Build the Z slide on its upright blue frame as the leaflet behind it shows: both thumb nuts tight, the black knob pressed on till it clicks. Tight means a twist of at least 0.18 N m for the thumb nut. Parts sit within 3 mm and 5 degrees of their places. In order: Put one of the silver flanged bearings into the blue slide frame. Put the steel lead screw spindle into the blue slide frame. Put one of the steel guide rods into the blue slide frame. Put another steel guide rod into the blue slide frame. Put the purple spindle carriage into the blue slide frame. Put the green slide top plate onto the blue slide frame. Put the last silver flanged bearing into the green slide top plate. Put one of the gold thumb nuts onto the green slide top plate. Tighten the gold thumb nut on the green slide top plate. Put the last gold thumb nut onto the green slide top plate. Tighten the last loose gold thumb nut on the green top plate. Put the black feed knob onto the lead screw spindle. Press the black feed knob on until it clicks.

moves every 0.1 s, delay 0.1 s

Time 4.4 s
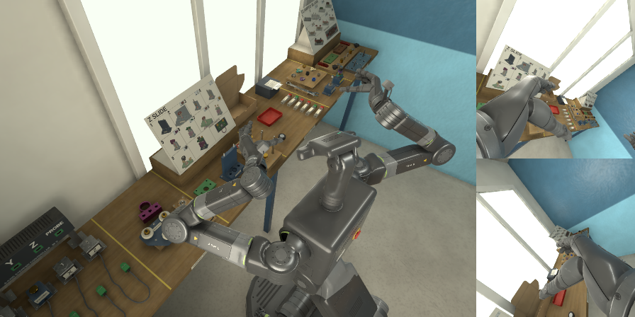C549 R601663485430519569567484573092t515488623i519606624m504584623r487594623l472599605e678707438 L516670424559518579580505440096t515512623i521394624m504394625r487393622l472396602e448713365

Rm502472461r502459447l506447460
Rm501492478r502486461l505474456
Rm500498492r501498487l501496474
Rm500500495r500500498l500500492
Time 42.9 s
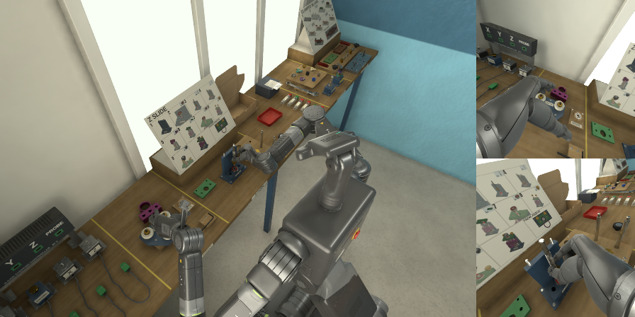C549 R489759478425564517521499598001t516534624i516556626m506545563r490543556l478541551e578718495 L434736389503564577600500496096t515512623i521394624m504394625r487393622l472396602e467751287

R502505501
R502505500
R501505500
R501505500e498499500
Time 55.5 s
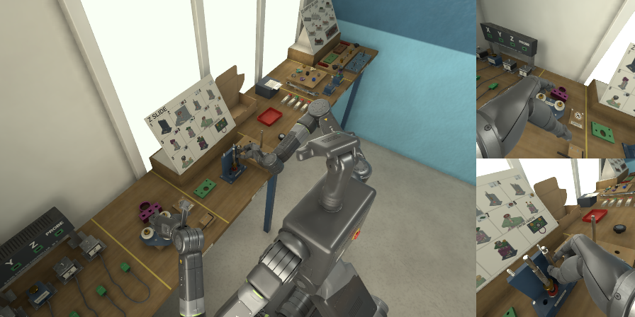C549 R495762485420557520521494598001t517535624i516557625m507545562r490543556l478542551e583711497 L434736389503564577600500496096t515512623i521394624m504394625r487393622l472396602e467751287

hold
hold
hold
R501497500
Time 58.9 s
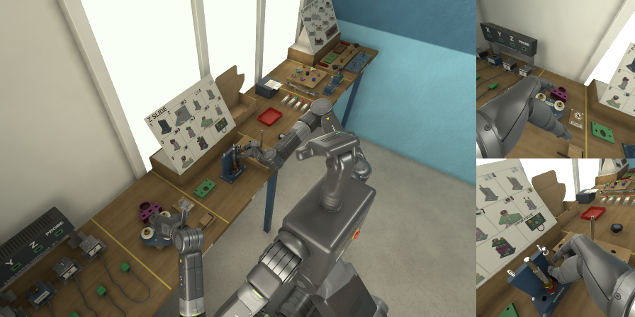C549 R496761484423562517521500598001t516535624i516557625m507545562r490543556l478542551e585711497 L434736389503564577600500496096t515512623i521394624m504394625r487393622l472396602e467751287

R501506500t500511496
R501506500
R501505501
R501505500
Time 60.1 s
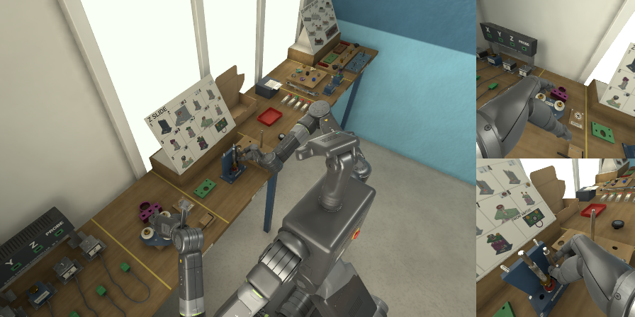C549 R495766484423562516521500598001t515535624i516557625m507545562r490543556l478542551e584713497 L434736389503564577600500496096t515512623i521394624m504394625r487393622l472396602e467751287

hold
R502498500t500506498i501493498
Rt500501500i500499500
Rt500499500i500501500
Rt500499500i500501500
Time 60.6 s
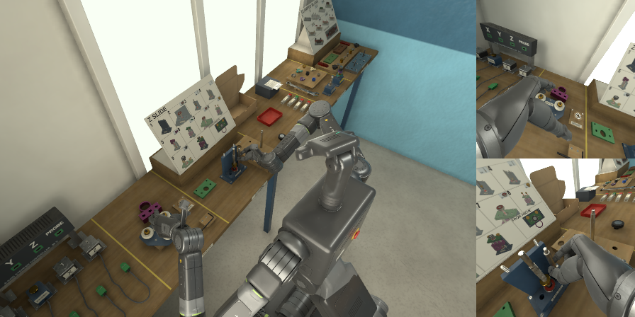C549 R495765484423562517521500598002t515535624i516558626m507545562r490543556l478542551e584713497 L434736389503564577600500496096t515512623i521394624m504394625r487393622l472396602e467751287

Rt501498500i500502500
Rt501498500i500503500
Rt500497500i499504500m500500502r500499501l500499501
Rm500497504r500500503
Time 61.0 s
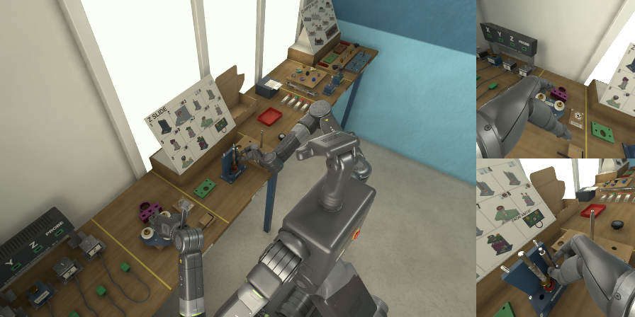C549 R496765484423562517521500598005t516532624i516560626m507545562r490543556l478542551e585713497 L434736389503564577600500496096t515512623i521394624m504394625r487393622l472396602e467751287

Rm500498507r500499504l501498505
Rm500498505r500497504l501499504
R504499500m499500506r500498506l501499506
R511499498
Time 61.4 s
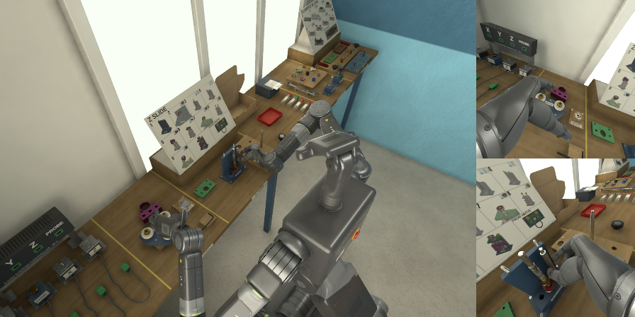C549 R496765484423562517521500598008t515530624i515563626m507543569r490541560l479540555e585713497 L434736389503564577600500496096t515512623i521394624m504394625r487393622l472396602e467751287

R522495498t500495500i500505499m499501504l500499504
R534487500500499500500r500500502l500500502
R543479506500496500500i500504500l500500501
R547474514500490499500m500500501
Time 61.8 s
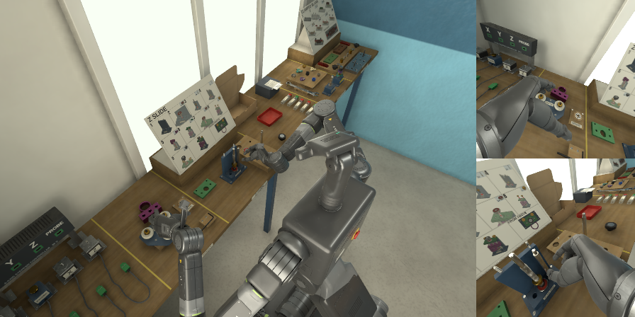C549 R506762484423562516520500598014t515526624i515567625m506543574r490540565l479539560e598711498 L434736389503564577600500496096t515512623i521394624m504394625r487393622l472396602e467751287

R547473521500485499500
R546475527500483499500
R543483534500483499500
R537495542500483499500
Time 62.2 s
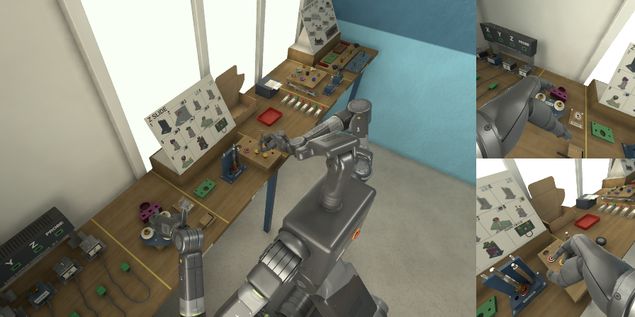C549 R521753491422563503503499600015t515526624i515568626m506543574r490540566l479539560e629710492 L434736389503564577600500496096t515512623i521394624m504394625r487393622l472396602e467751287

R528506548500483500500
R520516552500483500500
R511521548500485500500
R500524536501489500500
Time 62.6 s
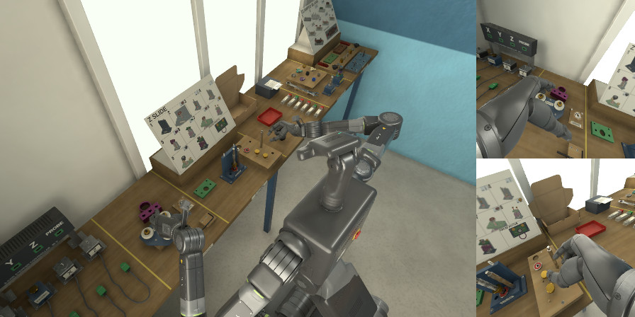C549 R534755508425564484480500598015t515526624i515568626m506543574r490540566l479539560e652716479 L434736389503564577600500496096t515512623i521394624m504394625r487393622l472396602e467751287

R491522520501493500500
R487518506
R488511499
hold
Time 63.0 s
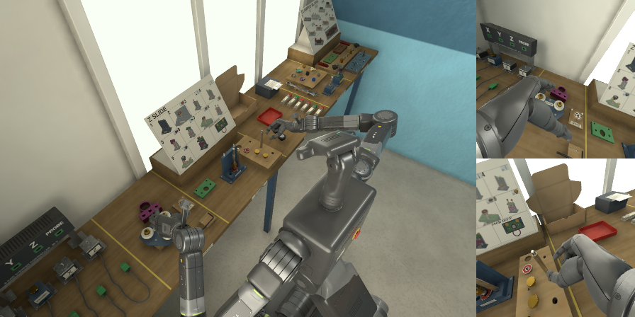C549 R531764518427564476469500595015t515526624i515568626m506543574r490540566l479539560e646715483 L434736389503564577600500496096t515512623i521394624m504394625r487393622l472396602e467751287

hold
hold
R499499500
hold
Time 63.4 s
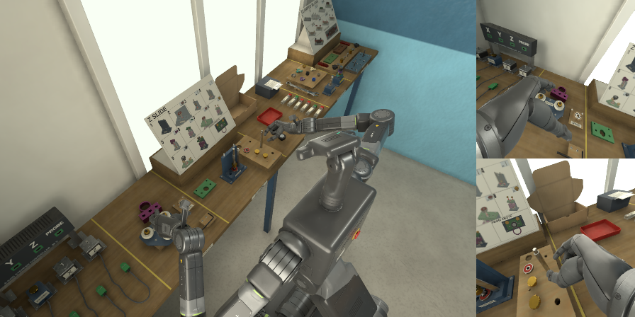C549 R530765518427564477469499595015t515526624i515568626m506543574r490540566l479539560e646715484 L434736389503564577600500496096t515512623i521394624m504394625r487393622l472396602e467751287

hold
hold
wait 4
R496500499i500499499
R492501497t500505500i500494499m500500499l500500499
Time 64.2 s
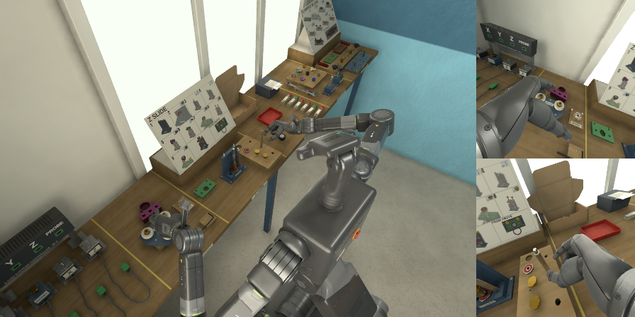C549 R530765518427564477469499595015t515526624i515568626m506543574r490540566l479539560e645715484 L434736389503564577600500496096t515512623i521394624m504394625r487393622l472396602e467751287

R489502496500500499500t500501500i500498500m500501500l501500500
R487503496t500502500i500499500m500501500
R488503497t500507499i500494499m500500499r500500498l500500499e489496508
R490502497t500501500i500499500m500500501r500500501l500500501
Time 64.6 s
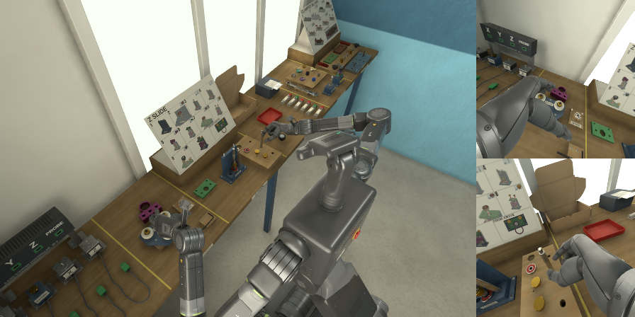C549 R526766516427564477469500595012t515528624i516565625m506544574r490540566l479539559e642715486 L434736389503564577600500496096t515512623i521394624m504394625r487393622l472396602e467751287

Rt500504499i500495499m500500499r500500499l500500499
R498500499t500497501i500503501m500500501r500500501l500500501
Ri499503501
Rt500500501i500501501
